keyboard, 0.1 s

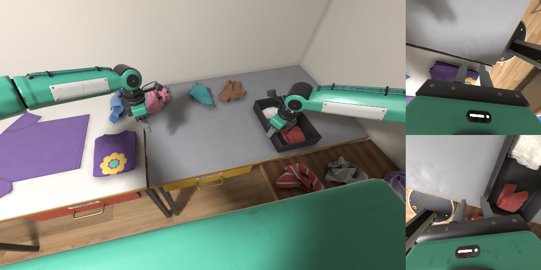R 293 583 440, -4 99 10, 75 -4 66, 34. L -222 545 432, 9 98 -19, 40 -20 -89, 29. Base. Head -12 54. Camera 1507, 0 81 59, 100 0 0

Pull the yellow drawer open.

R> a14 f4 s11 i1 q3 l1
